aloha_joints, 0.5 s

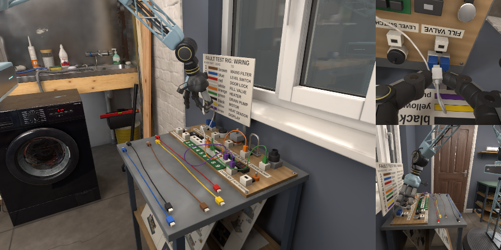R joints -38 61 -37 91 -109 -31 44, 863 189 135, 33 8 -94, -14 99 3, 9, tips 0 -19 175, 30 96 176, 0 13 177, -30 95 176. Torso joints 648. Base. Camera 354 -707 447, 40 84 -36, 90 -44 -2
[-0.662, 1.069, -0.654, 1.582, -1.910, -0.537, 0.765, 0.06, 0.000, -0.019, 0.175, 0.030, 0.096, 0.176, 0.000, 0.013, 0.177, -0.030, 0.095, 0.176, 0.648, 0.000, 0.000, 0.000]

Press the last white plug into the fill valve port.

[-0.679, 1.160, -0.642, 1.541, -1.850, -0.480, 0.868, 0.00, 0.000, 0.000, 0.166, 0.030, 0.096, 0.176, 0.000, -0.017, 0.161, -0.030, 0.095, 0.175, 0.649, 0.000, 0.000, 0.000]
